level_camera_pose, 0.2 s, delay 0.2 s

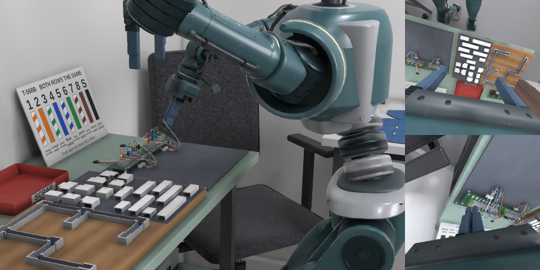R -91 506 1773, -41 89 -17, 38 0 -92, 4. L -108 250 1339, 0 100 0, -35 0 -94, 110. Base. Camera 1376, 0 29 96, 100 -1 0
R477626693459589483538500408004 L473562585500600500465500406110 B500500500

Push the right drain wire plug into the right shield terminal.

R476627694455587481540501408000
